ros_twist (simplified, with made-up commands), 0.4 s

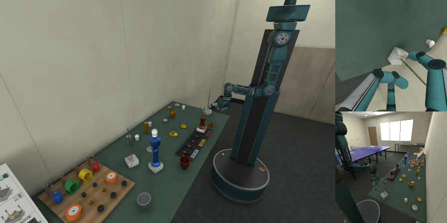R 132 -306 69, -22 -58 -79, -29 -73 62, 73, tips 0 27 113, 47 27 152, -47 27 152. Base. Camera 1383 0 697, -75 -47 -47, -54 84 1

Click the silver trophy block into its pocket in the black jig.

twist: {linear: {x: -0.015, y: -0.045, z: -0.029}, angular: {x: 0.00, y: 0.00, z: 0.00}}
gripper: {position: 0.074}
thumb: {thumb_x: 0.000, thumb_y: -0.005, thumb_z: -0.002}
index: {index_x: 0.000, index_y: 0.000, index_z: 0.000}
middle: {middle_x: 0.000, middle_y: 0.000, middle_z: 0.000}
cmd_vel: {linear: {x: 0.000, y: 0.000}, angular: {z: 0.000}}
